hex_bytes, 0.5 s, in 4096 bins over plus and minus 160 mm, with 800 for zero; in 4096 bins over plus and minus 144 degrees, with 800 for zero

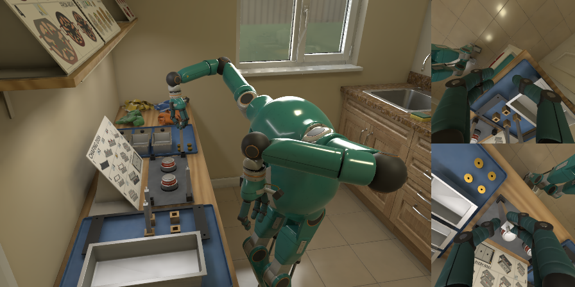R -186 591 1438, 7 99 -7, 81 -10 -58, 9, tips 0 -13 145, 12 14 146, -12 14 146. L 97 576 692, 1 100 -1, -62 0 -78, 31, tips 0 25 145, 12 -24 147, -12 -24 147. Base. Camera 775, -1 43 90, 100 1 0

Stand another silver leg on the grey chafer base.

80B7FD872800800800FFF800800800800800800800800800800800800800800800C04800800800800800800800800800800800800
